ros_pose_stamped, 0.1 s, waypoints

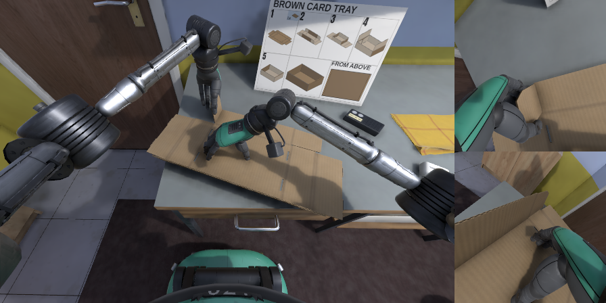R 436 -2 795, 1 3 -100, 4 100 3, 96, tips 13 -11 123, 21 106 124, 4 107 126, -13 107 121, -28 104 102. L 603 42 835, -50 1 -87, -87 1 50, 39, tips 16 -24 124, 19 -82 126, 4 -75 125, -13 -75 122, -28 -77 110. Base. Head 0 44. Camera 166 0 1218, 56 0 -83, 0 -100 0
right_pose: {position: {x: 0.4359, y: -0.0017, z: 0.7952}, orientation: {x: 0.018, y: 1.000, z: 0.017, w: 0.005}}
right_gripper: {position: 0.0960}
right_thumb: {thumb_x: 0.0135, thumb_y: -0.0113, thumb_z: 0.1230}
right_index: {index_x: 0.0212, index_y: 0.1057, index_z: 0.1239}
right_middle: {middle_x: 0.0039, middle_y: 0.1071, middle_z: 0.1257}
right_ring: {ring_x: -0.0127, ring_y: 0.1070, ring_z: 0.1213}
right_little: {little_x: -0.0281, little_y: 0.1042, little_z: 0.1019}
left_pose: {position: {x: 0.6028, y: 0.0419, z: 0.8354}, orientation: {x: 0.679, y: -0.687, z: -0.185, w: 0.177}}
left_gripper: {position: 0.0391}
left_thumb: {thumb_x: 0.0160, thumb_y: -0.0242, thumb_z: 0.1239}
left_index: {index_x: 0.0195, index_y: -0.0818, index_z: 0.1255}
left_middle: {middle_x: 0.0038, middle_y: -0.0748, middle_z: 0.1249}
left_ring: {ring_x: -0.0128, ring_y: -0.0746, ring_z: 0.1218}
left_little: {little_x: -0.0276, little_y: -0.0770, little_z: 0.1096}
base: {forward: 0.0000, left: 0.0000, turn_left: 0.000}
head: {pan: 0.001, tilt: 0.767}

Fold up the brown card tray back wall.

right_pose: {position: {x: 0.4359, y: -0.0018, z: 0.7929}, orientation: {x: 0.015, y: 1.000, z: 0.015, w: 0.002}}
right_gripper: {position: 0.0877}
right_thumb: {thumb_x: 0.0126, thumb_y: -0.0047, thumb_z: 0.1248}
right_index: {index_x: 0.0215, index_y: 0.1063, index_z: 0.1240}
right_middle: {middle_x: 0.0040, middle_y: 0.1073, middle_z: 0.1260}
right_ring: {ring_x: -0.0128, ring_y: 0.1062, ring_z: 0.1214}
right_little: {little_x: -0.0280, little_y: 0.1041, little_z: 0.1026}
left_pose: {position: {x: 0.5966, y: 0.0238, z: 0.8414}, orientation: {x: 0.678, y: -0.689, z: -0.184, w: 0.177}}
left_gripper: {position: 0.0000}
left_thumb: {thumb_x: 0.0177, thumb_y: -0.0495, thumb_z: 0.1160}
left_index: {index_x: 0.0205, index_y: -0.0633, index_z: 0.1225}
left_middle: {middle_x: 0.0038, middle_y: -0.0666, middle_z: 0.1228}
left_ring: {ring_x: -0.0128, ring_y: -0.0747, ring_z: 0.1218}
left_little: {little_x: -0.0276, little_y: -0.0749, little_z: 0.1096}
base: {forward: 0.0001, left: 0.0000, turn_left: 0.000}
head: {pan: -0.007, tilt: 0.766}
